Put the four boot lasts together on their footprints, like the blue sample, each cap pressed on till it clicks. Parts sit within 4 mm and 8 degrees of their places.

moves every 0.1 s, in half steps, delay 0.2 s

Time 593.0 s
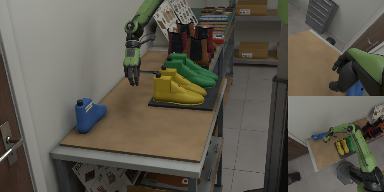C524 R478642613504600502471503404031t514523625i524570626m506570625r490541566e530544652

R479516580502536498500
R481516581504536497500
R483516581504536497500
R487516582502536498500
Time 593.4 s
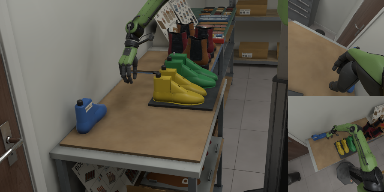C524 R473645629506600501447504415031t514523625i524570626m506570625r490541566e534549657

R490514585502536498500
R495514589502536500500
R497514588502536500500
R501512589502536500500
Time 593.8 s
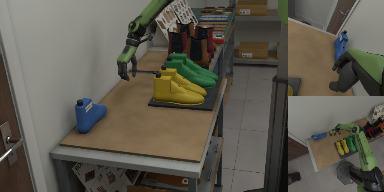C524 R470649649508600501425507435031t514523625i524570626m506570625r490541566e538553662

R505510591502536500500
R510510594502536500500
R512510593502538500500
R516508595502538500500
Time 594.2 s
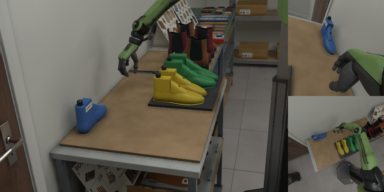C524 R471651666509600499412508454031t514523625i524570626m506570625r490541566e542557667

R521508596502536502500
R525506597502536502500
R527504597502536502500
R531502596502536502500
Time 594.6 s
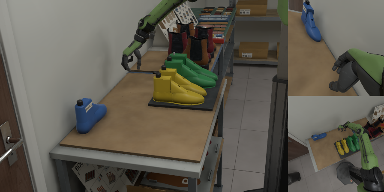C524 R474653686508600498403508479031t514523625i524570626m506570625r490541566e547561672

R535502595503536504500
R539500596503536504500
R543498597503536504500
R547496595505534503500
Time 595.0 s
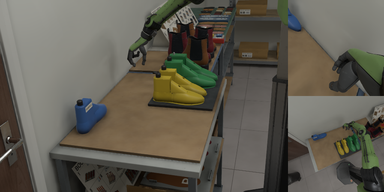C524 R481653707506600497400506505031t514523625i524570626m506570625r490541566e553564676

R551496592505534503500
R552494590505534503500
R553492585503534506500
R543492565503526504500
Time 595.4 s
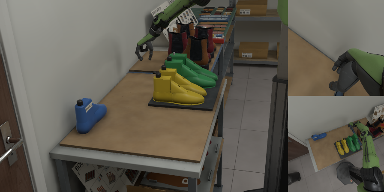C524 R491653726503600498405503530031t514523625i524570626m506570625r490541566e559567679

R531494543503516504500
R514496520502508502500
R505500505
hold
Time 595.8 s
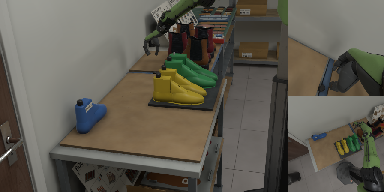C524 R499651739500600499411500546031t514523625i524570626m506570625r490541566e563569681

hold
R504506499
R507514497502498500500
R507512497
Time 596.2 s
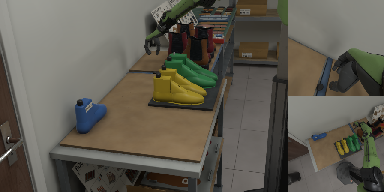C524 R499651739500600500411500546031t514523625i524570626m506570625r490541566e563569681

hold
hold
hold
R500508500e500508500
R500522500e500522500
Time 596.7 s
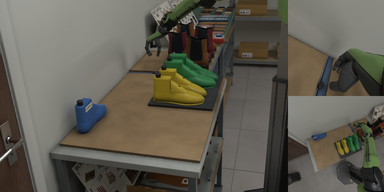C524 R500653739500600501411500545031t514523625i524570626m506570625r490541566e564570681

R500538500e500536500
R500548500e502546500
R500558500e504554499
R500556500e502552500
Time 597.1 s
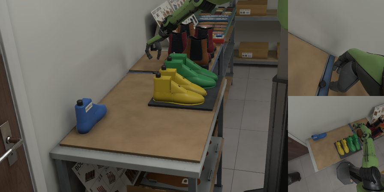C524 R500661739500600501411500546031t514523625i524570626m506570625r490541566e564577681

R500550500e502548500
R498544502e500546500
R498544502e500546500
R498548502e500546500
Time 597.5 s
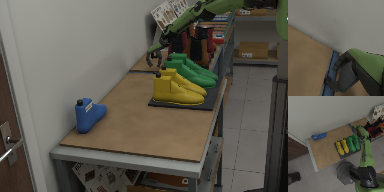C524 R500672739499600501411499546031t514523625i524570626m506570625r490541566e564588681

R500546500e500544500
R500534500e498538500
R498516502e498520500
hold
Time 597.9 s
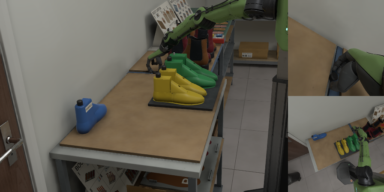C524 R500681739500600501411500545031t514523625i524570626m506570625r490541566e564597681

hold
hold
hold
Rt501503500i500498500m500499500
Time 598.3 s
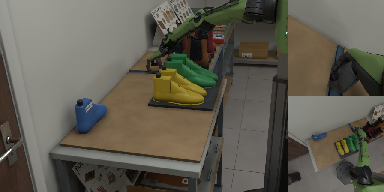C524 R500681739500600501411500546031t514523625i524570626m506570625r490541566e563598681

Rt501507500i500494500m500495500
hold
Rt500506500i500494500m500495500
Rt500504500i500495500m500495500
Rt500502499i499498499m500499500
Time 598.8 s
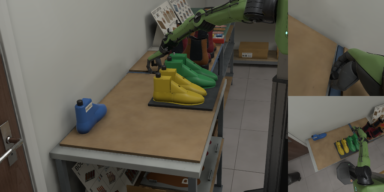C524 R500681739500600501411500546020t515529625i524565626m506565625r490541566e564598681

Rt501506498i499498499m500499499r500500499
Rt501508498i499497499m500499499r500500497
Rt501508498m500497499
Ri499495499r500500497
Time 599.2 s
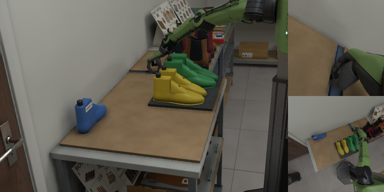C524 R500681739500600501411500546018t515531624i524563625m506564625r490541565e564598681

Rr500500497
hold
Rt500507498r500500497
hold
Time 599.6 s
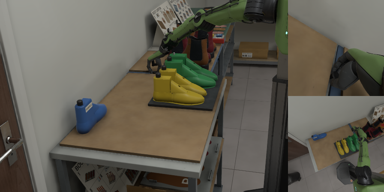C524 R500681739500600501411500546017t515531624i524563626m506564625r490541561e564598681

R502494498
R502482498r500501498e500482500
R500466500e500468500
R502454500e498458500
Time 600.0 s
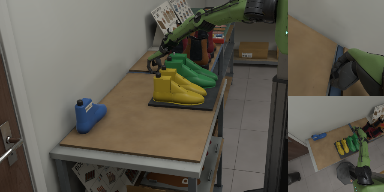C524 R500680739500600501411500545017t515531624i524563626m506564625r490541559e564596681

R502442500e496448501
R502442498e496446501
R502446498e498450500
R502452498e500454500
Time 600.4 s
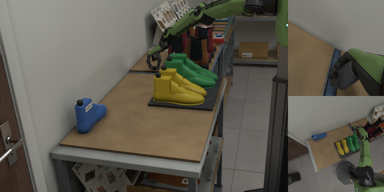C524 R500670739501600500411501545017t515531624i524563626m506564625r490542557e563586681

R502452498e500454500
R504452497e500452500
R504454497e500454500
R504464497e502460500
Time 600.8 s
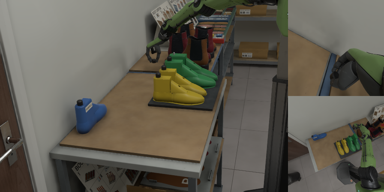C524 R500660739501600500411501545017t515531624i524563626m506564625r490542557e563576681

R502480498
hold
hold
hold
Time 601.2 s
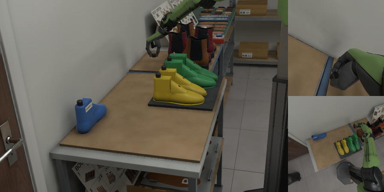C524 R500654739500600501411500545017t515531624i524563626m506564625r490542557e564571681

hold
hold
R483500475498492500500
R462502450498484498500
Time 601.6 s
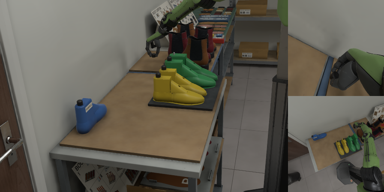C524 R500654739500600500411500545017t515531624i524563626m506564625r490542557e563571681

R447502427497476496500
R445502417497472496500
R444500411496470499500
R448498410496470499500
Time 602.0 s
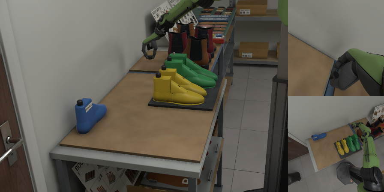C524 R492654728502600499406502534017t515531624i524563626m506564625r490542557e558568679

R451498408496470499500
R453498405496468499500t502506499r500501500
R455494405496468499500
R459492402496468499500
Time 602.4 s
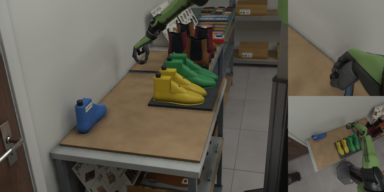C524 R481655709504600497401504512017t515531624i524563626m506564625r490542557e553565675

R462492401498466498500
R466490401498466500500
R470488400498466500500
R474486399498466500500t500507498
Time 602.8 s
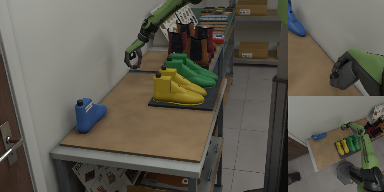C524 R473653688506600496401505488017t516531625i524563626m506563625r490543557e546561671

R478484398498466500500
R482482398498466500500
R486482397498466502500
R490480396498464502500
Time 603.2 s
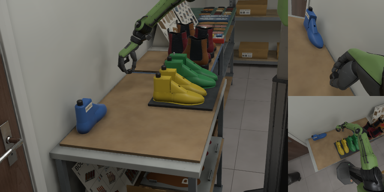C524 R467650667507600496407505464017t516531624i524563626m506563625r490543557e541557666

R494480397498464502500
R501480400498464502500
R503478402498464502500
R508476403498464502500
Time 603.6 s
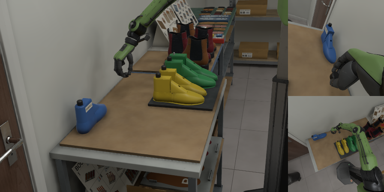C524 R466647645506600497419503441017t516531624i524563626m506563625r490543557e536551660

R512476404498464502500
R517478407498464502500
R521478410498464502500
R524476414498464502500
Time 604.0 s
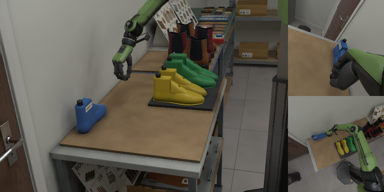C524 R468641623504600498440501420017t516531624i524563626m506563625r490543557e532546654

R527476417499464504500
R531476417499464504500
R533476420499464504500
R535476428498466502500
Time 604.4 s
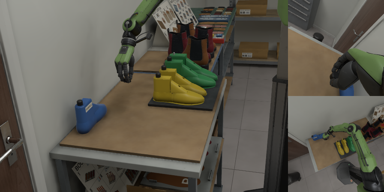C524 R473637605502600499463500407017t516531624i524563626m506563625r490543557e529541648

R530482445498472502500
R521488463498480502500
R511494484
R505496495
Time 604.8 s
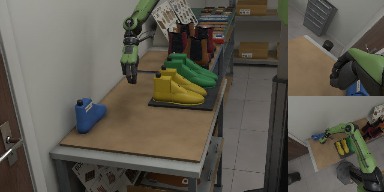C524 R479633593500600499482499402017t516531624i524563626m506563625r490543557e527537644

R502498500500500498500
hold
hold
B500500499
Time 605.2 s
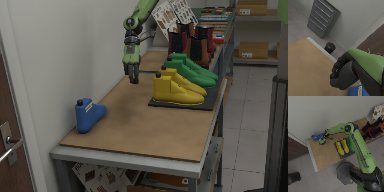C524 R480633592501600498485498401017t516531624i524563626m506563625r490543557e527536643

Rt499506498 B499500493
B497500482
B494500469
R501500506 B491500456
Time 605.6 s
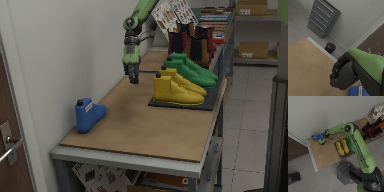C524 R480633594501600498483499401017t515531624i524563626m506563625r490543557e528536646

B489501445
R501500506 B487501435
B486501429
Rt501507499 B485501425
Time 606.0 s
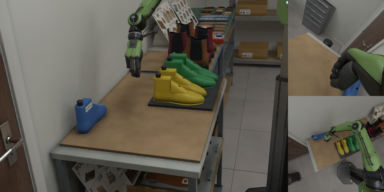C524 R483633621501600498470499405017t514531624i524563626m506563625r490543557e539537668

R502498500 B485501422
B485501421
B485501423
B485501427
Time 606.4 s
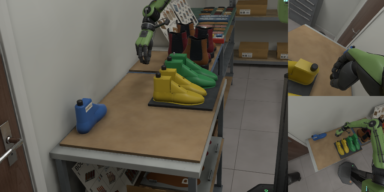C524 R496633662500600498450498414017t514531625i524563626m506563625r490543557e561537696

B487501433
B489501441
B490501451
R497500496 B492500463
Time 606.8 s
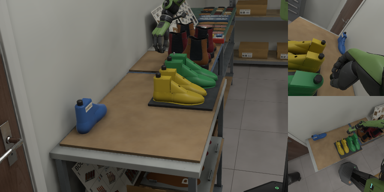C524 R516633698500600498433498426017t514531625i524563626m506563625r490543557e586537716

R497500496502500500500t502507498 B495500476
B498500489
R497500494
hold
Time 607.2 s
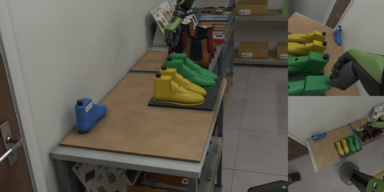C524 R528633712499600498426498433017t515531625i524563626m506563625r490543557e596536722

hold
hold
hold
R499492496498500498500
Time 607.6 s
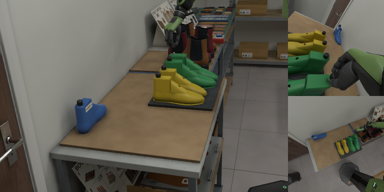C524 R527633712500600499426499433017t515531624i524563626m506563625r490543557e596536722

R497488494496498499500
R495490495498498498500
hold
hold
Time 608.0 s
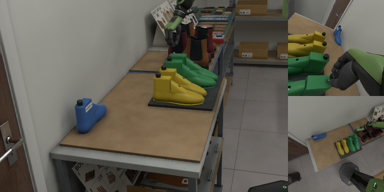C524 R527631711500600497426498432017t515531624i524563626m506563625r490543557e596536722

hold
R500504500
R500518500e502518502
R500534500e502536502
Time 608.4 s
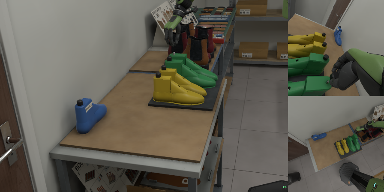C524 R527631711501600497426498432017t515531624i524563626m506563625r490543557e595536722

R500546500e500544500
R498548500e500546500
R498538500e500540500
R500522498e500524500
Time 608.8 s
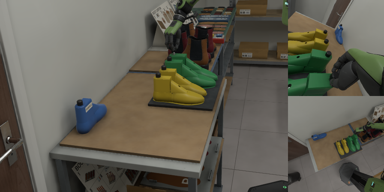C524 R527640711501600497426498432017t515531624i524563626m506563625r490543557e596545722

R500506498
hold
hold
hold
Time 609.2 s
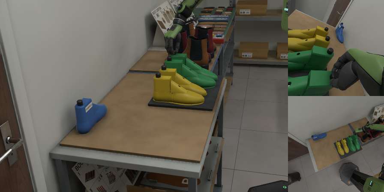C524 R527643711501600497426498432017t515531624i524563626m506563625r490543557e595547722

hold
Rt500503500i500498500m500499500
Rt500499500i500501500m500501500
Rt500498500i500502500m500502500
Rt500497500i500503500m500503500
Rt500496500i500504500m500504500
Rt500496500i500505500m500504500r500499503
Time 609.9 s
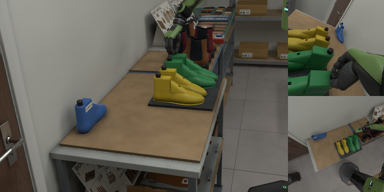C524 R527643711501600497426498432021t515529625i524565626m506565625r490543557e595547722

Rr500499505
Rr500499505
Rr500499505
Ri500499500r500499504
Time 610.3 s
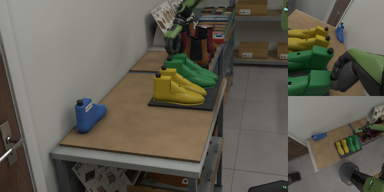C524 R527643711501600497426498432029t515525625i524570626m506569625r490542561e595547722

hold
hold
R500498500
R500488500e500490500
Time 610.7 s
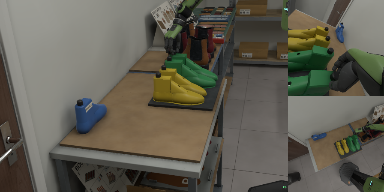C524 R527643711501600497426498432029t515525625i524569626m506569625r490540566e595547722

R500476500e500476500
R502468498e500468500
R502476498e502476502
hold
